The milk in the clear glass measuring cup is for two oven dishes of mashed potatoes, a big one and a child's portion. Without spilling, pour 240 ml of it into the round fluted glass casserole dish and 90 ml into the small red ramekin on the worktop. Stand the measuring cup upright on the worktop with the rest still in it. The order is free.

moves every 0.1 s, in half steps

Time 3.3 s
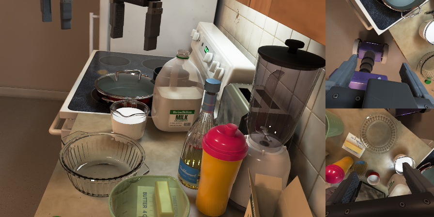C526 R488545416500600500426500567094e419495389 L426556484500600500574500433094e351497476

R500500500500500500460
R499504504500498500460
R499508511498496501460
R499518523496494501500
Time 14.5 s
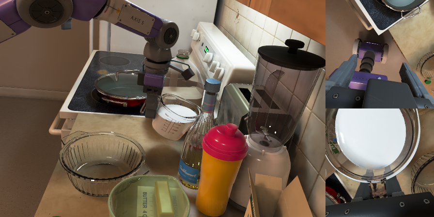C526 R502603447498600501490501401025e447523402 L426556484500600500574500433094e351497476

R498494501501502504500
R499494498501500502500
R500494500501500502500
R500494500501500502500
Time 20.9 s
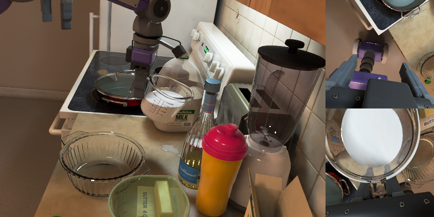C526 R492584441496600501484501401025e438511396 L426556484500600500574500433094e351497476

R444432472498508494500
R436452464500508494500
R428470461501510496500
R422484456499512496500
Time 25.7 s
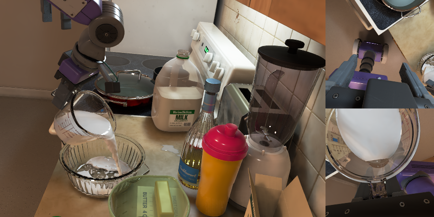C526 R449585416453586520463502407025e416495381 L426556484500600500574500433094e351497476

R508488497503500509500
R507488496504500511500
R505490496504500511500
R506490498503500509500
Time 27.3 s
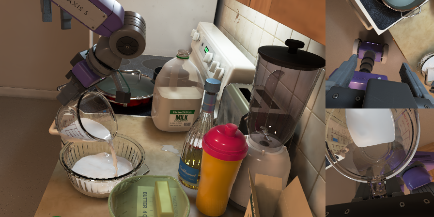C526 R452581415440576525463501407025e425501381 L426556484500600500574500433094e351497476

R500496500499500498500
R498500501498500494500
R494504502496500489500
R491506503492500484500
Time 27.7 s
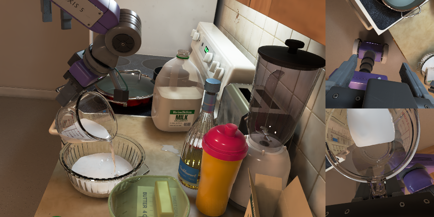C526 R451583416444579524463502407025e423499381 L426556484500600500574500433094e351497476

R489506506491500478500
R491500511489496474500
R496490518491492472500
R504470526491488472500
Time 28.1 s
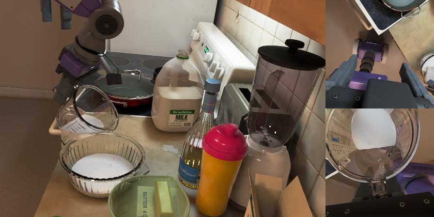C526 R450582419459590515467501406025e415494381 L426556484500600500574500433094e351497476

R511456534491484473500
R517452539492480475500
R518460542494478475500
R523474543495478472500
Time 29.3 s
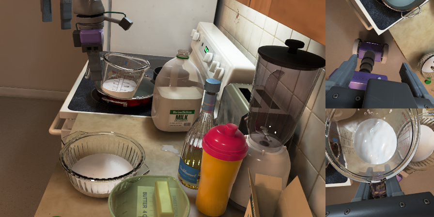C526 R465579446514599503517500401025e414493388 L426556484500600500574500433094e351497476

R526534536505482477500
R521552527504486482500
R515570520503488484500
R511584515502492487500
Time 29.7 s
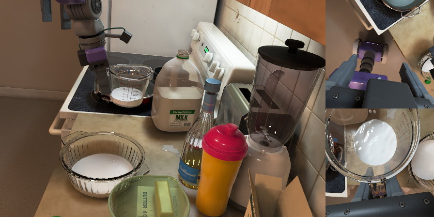C526 R470592451526596507527500404025e420496392 L426556484500600500574500433094e351497476

R510590511503494491500
R509590510504494492500
R509586510503494491500e545536529
R506572506e538534527
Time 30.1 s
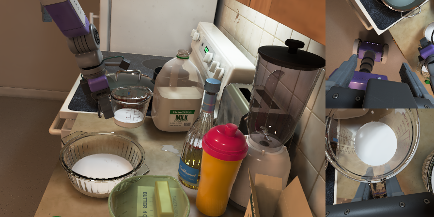C526 R472612454530595510532500405025e430503399 L426556484500600500574500433094e351497476

R503558503503498495500e528528527
R503538501e514518523
R500524500e509512516
R499514498e507510508
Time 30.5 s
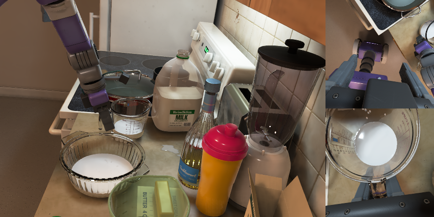C526 R472621455530595511532501405025e435508403 L426556484500600500574500433094e351497476

R501510497e504506507
R502504499
R500500500499500498500
hold
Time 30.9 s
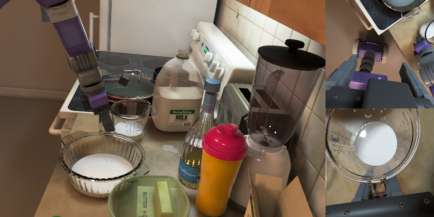C526 R472622455531594511532500405025e436509404 L426556484500600500574500433094e351497476

hold
R500496500
hold
hold
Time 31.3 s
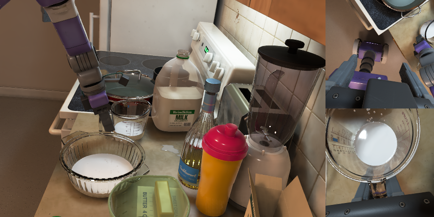C526 R472622455531595511532500405025e436509404 L426556484500600500574500433094e351497476

hold
R500500500500500500522
hold
hold
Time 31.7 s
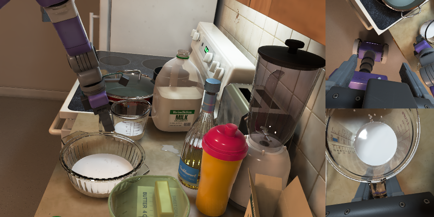C526 R472622454531595511532500405025e436509404 L426556484500600500574500433094e351497476

hold
hold
hold
hold
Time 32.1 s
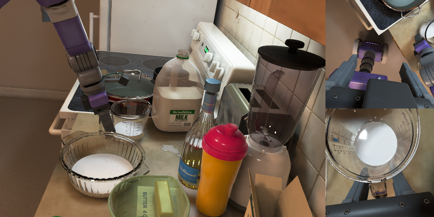C526 R472622455531595511532500405047e436509404 L426556484500600500574500433094e351497476

hold
R497496499
R495490497
R492480496
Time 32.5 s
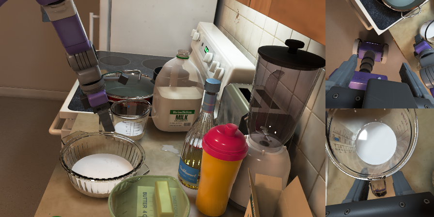C526 R472620454531595511532500405047e435508403 L426556484500600500574500433094e351497476

R491468497
R486454496499502503500
R484444495
R484434495
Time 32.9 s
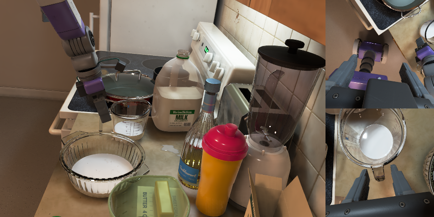C526 R469610453530595510531500405047e430503399 L426556484500600500574500433094e351497476

R484428495
R485420494499500503500
R488418496
R489424497
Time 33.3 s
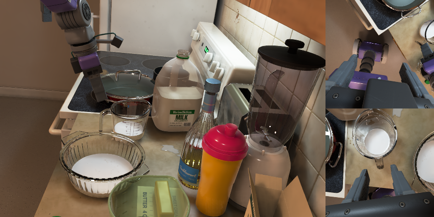C526 R465593452529595510531500405047e420496392 L426556484500600500574500433094e351497476

R491436497
R493454498
R496472499
R498486501
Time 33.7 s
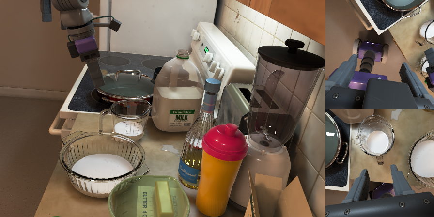C526 R464584452529595510531500405047e414493389 L426556484500600500574500433094e351497476

hold
hold
hold
hold
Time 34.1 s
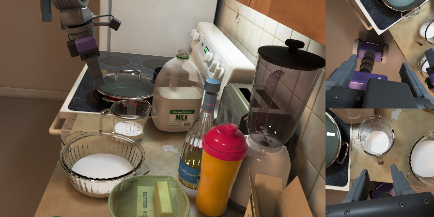C526 R464584452529595509531500405047e414492389 L426556484500600500574500433094e351497476

hold
hold
hold
hold
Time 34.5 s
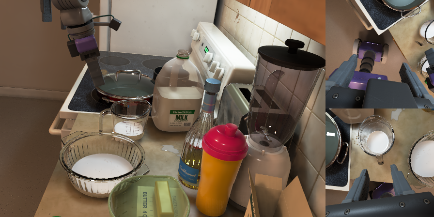C526 R464584452529595509531500405047e414492389 L426556484500600500574500433094e351497476

hold
hold
hold
hold
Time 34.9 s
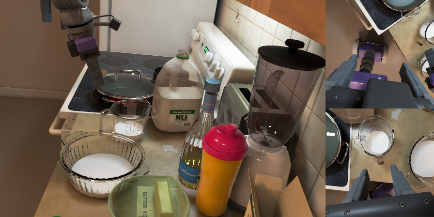C526 R464584452529595509531500405047e414492389 L426556484500600500574500433094e351497476

hold
hold
hold
hold
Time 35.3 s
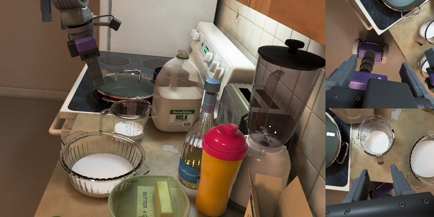C526 R464584452529595509531500405047e414492389 L426556484500600500574500433094e351497476

done
